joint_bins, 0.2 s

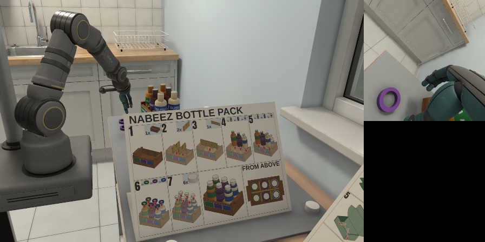R joints -43 25 11 108 10 10 -37, 338 410 73, 16 -5 -99, 25 97 -1, 60, tips 13 3 104, 17 76 105, 3 75 105. Torso joints 487. Base. Camera 219 -835 540, 26 88 -39, 96 -28 2

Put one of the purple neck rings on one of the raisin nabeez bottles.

148 140 149 131 135 122 117 189 128 128 128 128 128 128 128 128 128 128 128 128 128
